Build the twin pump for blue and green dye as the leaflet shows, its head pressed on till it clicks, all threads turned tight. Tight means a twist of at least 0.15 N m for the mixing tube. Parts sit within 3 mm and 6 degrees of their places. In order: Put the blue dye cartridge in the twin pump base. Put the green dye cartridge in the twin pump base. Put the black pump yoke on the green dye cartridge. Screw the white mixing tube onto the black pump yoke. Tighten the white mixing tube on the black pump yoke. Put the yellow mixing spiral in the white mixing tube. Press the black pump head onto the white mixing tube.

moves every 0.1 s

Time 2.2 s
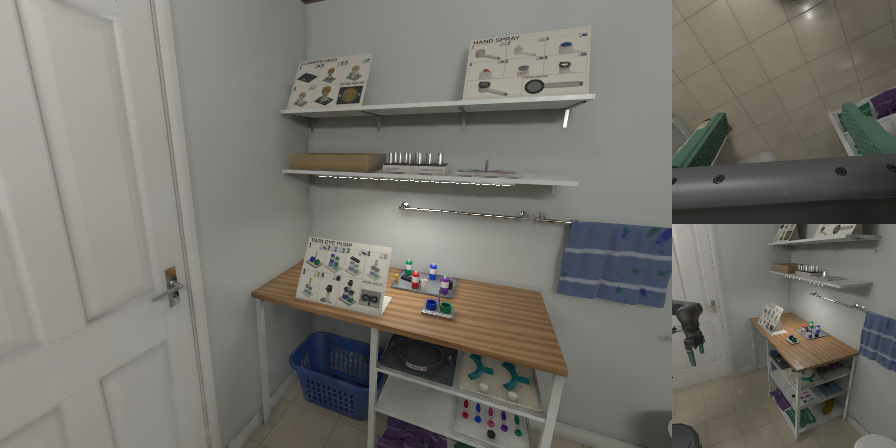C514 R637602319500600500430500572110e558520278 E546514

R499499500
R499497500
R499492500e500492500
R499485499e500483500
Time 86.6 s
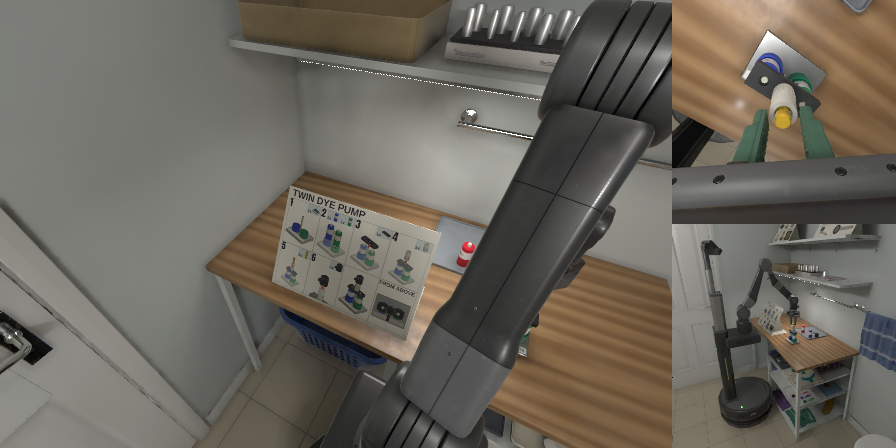C543 R606650354500600500598500522030e558519320 E529543

R503476506500491500534
R512484521500482500500
R522500538500473500500
R528513547500469500500
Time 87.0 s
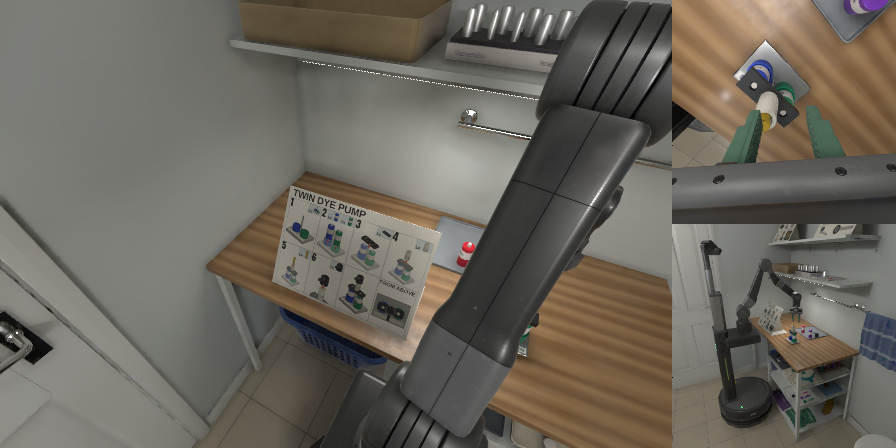C543 R611644363500600500589500546053e559521322 E529543

R528518548500468500500
R527519546500468500500
R527519546501468499500
R527519547501467499500
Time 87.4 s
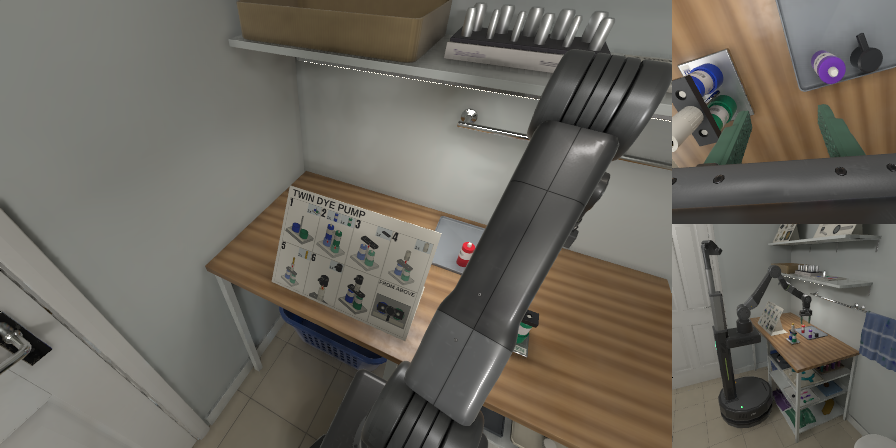C543 R622651381499600500562501579064e569534337 E529543

R527519547501467500500
R527519546501468500500
R526518543501470499500
R521514534500476499500
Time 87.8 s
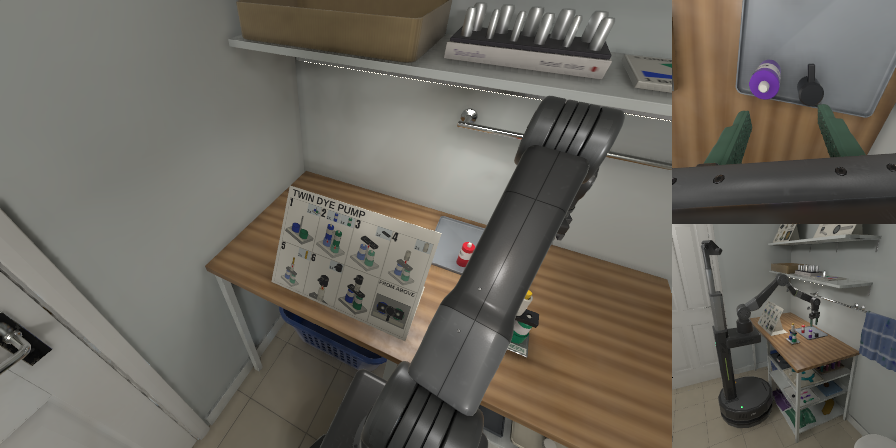C543 R635661404499600500512500599064e577552351 E529543

R514510524500483500500
R507504512501491500500
hold
hold
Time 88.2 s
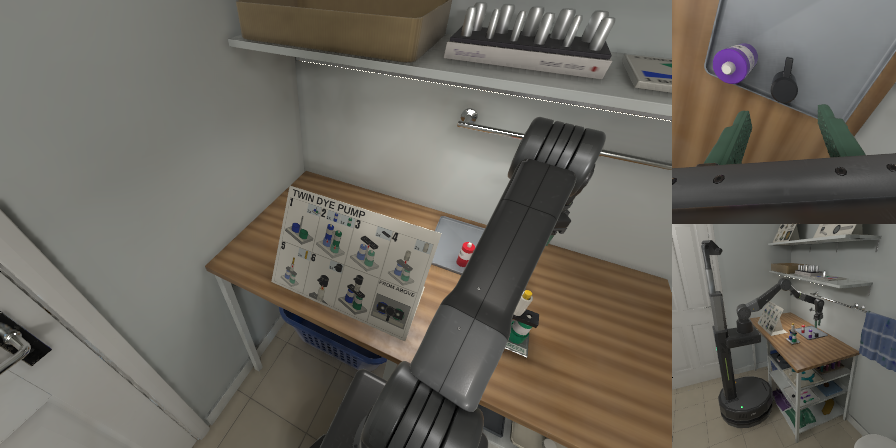C543 R639664410499600500496500600064e579560355 E529543

hold
R499511500
R499523500
R499532500
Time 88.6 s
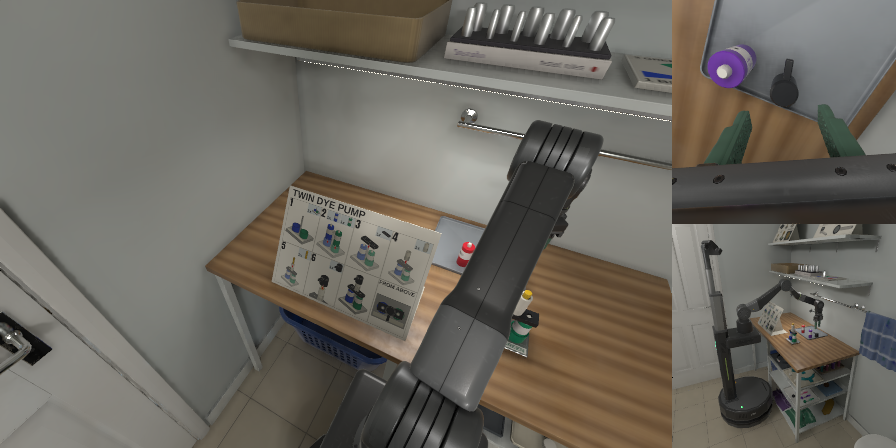C543 R639669410499600500496500600064e580563356 E529543

R499535500500499499500
R499536499
R499533499
R499525500
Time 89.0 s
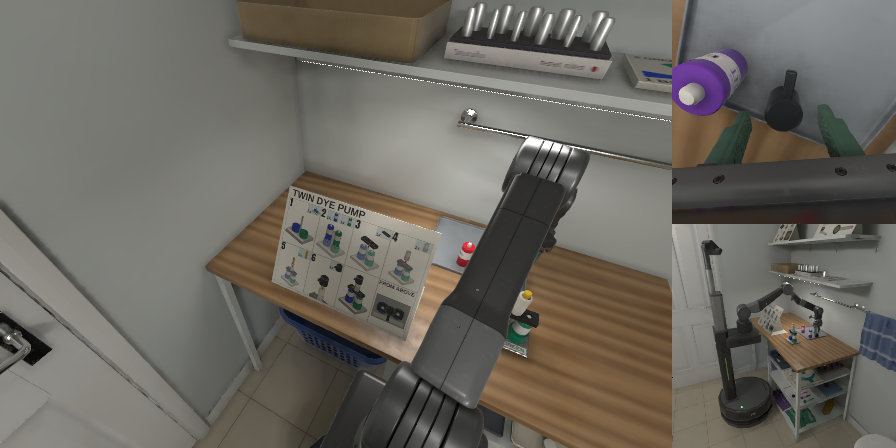C543 R639684410500600500495500600064e582571360 E529543

R499516500
R499507500
R499502499
hold
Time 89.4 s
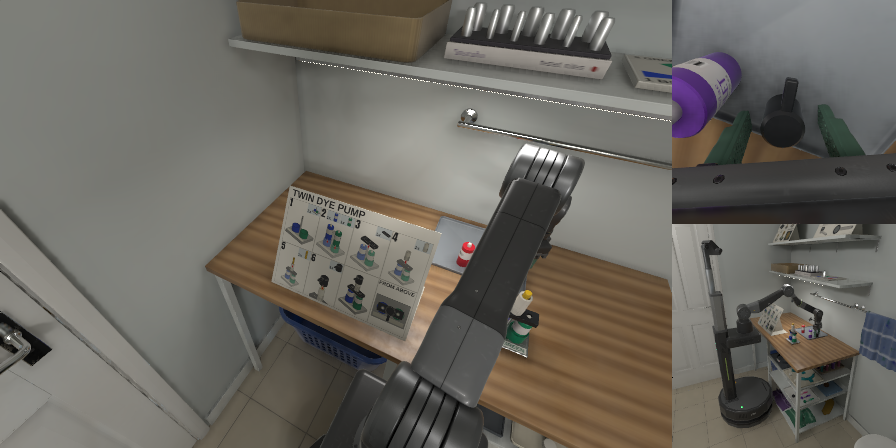C543 R639689411500600500495500600064e583574361 E529543

R499499499500500500460
R499499499500500500460
R499499499500500500460
hold
R500499500500500500466
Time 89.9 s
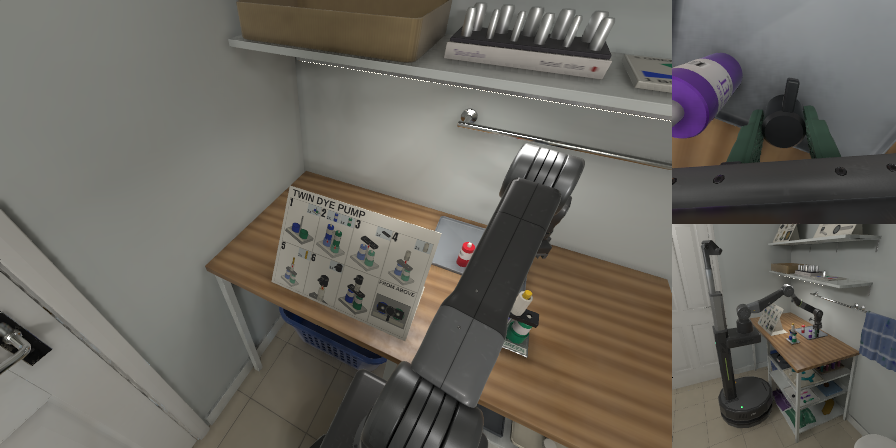C543 R638689410500600500495500600037e583574361 E529543

hold
R499499499
hold
hold
hold
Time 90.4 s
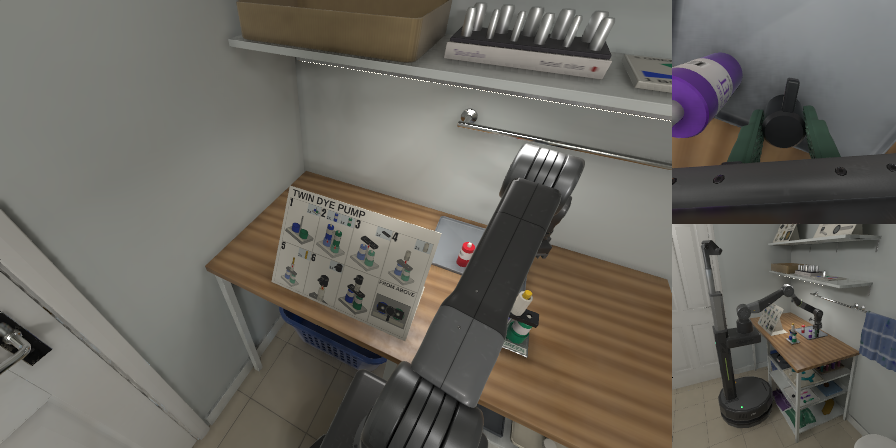C543 R638689410500600500495500600036e583574361 E529543

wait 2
R499485499500496500500
R499470498500491500500
R495456493501485500500
R491449486500479500500
